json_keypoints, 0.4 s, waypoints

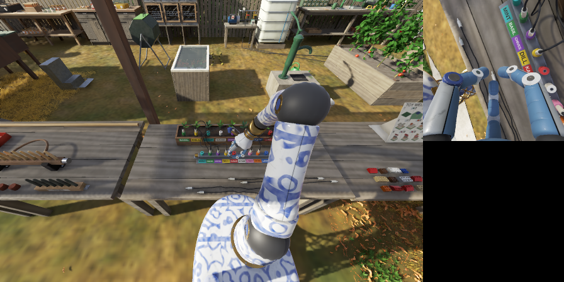R 443 38 181, -12 46 -88, 53 -72 -45, 18, tips 0 -17 146, 15 8 147, -14 9 147. Base. Head 0 51. Camera 16 151 825, 63 0 -78, 0 -100 0
{"arm": {"points": [457.3, -17.2, 286.8, 432.9, 52.0, 190.0, 452.9, 24.9, 172.9], "thumb": [0.0, -17.0, 146.5], "index": [14.7, 8.4, 146.9], "middle": [-14.4, 8.6, 146.7]}, "base": [0.0, 0.0, 0.000], "head": [-0.005, 0.893]}

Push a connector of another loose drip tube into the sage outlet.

{"arm": {"points": [399.4, -99.3, 240.1, 392.2, -7.7, 160.7, 397.9, -36.2, 136.3], "thumb": [0.0, -16.8, 146.4], "index": [15.1, 9.0, 147.1], "middle": [-15.1, 8.8, 146.4]}, "base": [0.1, 0.1, 0.000], "head": [-0.004, 0.893]}
